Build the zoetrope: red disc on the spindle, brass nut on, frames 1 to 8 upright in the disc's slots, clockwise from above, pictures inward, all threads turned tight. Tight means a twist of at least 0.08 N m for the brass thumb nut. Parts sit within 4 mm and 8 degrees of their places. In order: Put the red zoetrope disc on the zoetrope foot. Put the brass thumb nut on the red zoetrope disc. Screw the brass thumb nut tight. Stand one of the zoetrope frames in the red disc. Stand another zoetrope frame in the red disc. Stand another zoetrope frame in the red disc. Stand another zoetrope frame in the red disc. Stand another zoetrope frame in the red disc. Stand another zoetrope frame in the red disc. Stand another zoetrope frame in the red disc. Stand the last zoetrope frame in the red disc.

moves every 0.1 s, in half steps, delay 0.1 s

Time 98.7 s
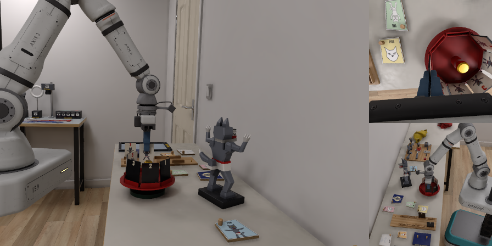C507 R468557479500600500524500403002e414428448

R500512500500502500500
R498512499500502500500
R498512499
R500510500
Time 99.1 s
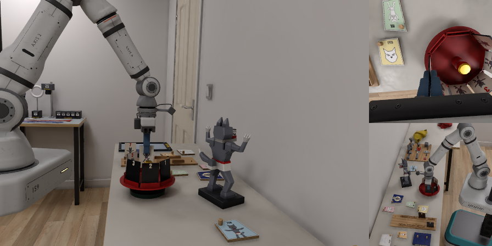C507 R468559479500600500523500403002e415429449

R500510500
R500510500
R500512500
R500512500
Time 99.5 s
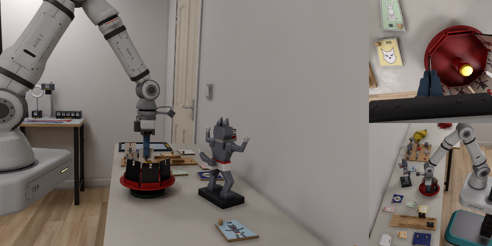C507 R468561479500600500523500403002e417430450

R500510500
hold
hold
hold
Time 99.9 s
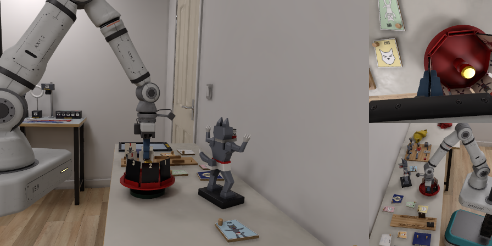C507 R468563479500600500523500403002e418430451

hold
hold
R500500500500500500520
hold
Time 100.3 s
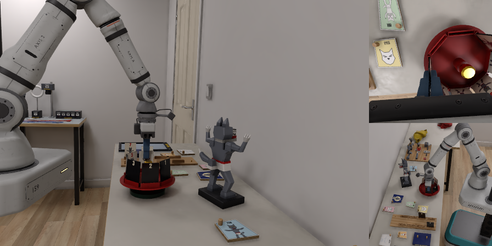C507 R468563479500600500523500403002e418430451

hold
hold
hold
hold
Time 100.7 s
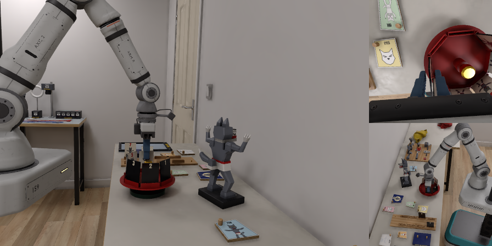C507 R468563479500600500523500403022e418430451

R500498500
R500476500
R500446500
R488434521
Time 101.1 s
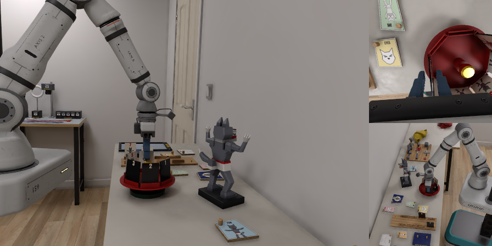C507 R468561479500600500523500403022e417430450

R476440555
R465462589
R455488609
R452502619
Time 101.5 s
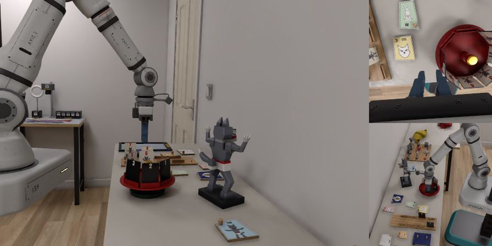C507 R463549489500600500523500403022e408426450

R451506621
R450506620
R449506622502498501500
R451506623
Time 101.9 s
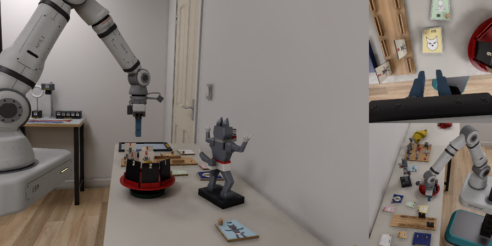C507 R453550515500600500523500403022e406429463

R451506621
R455516611
R459530598
R473546565
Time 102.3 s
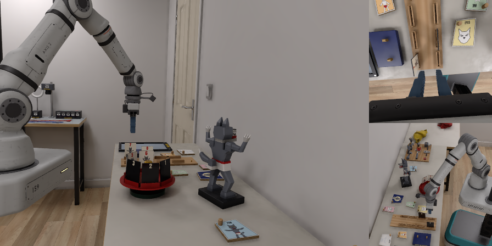C507 R442552540500600500523500403022e405436477

R490556528
R501544504
hold
hold
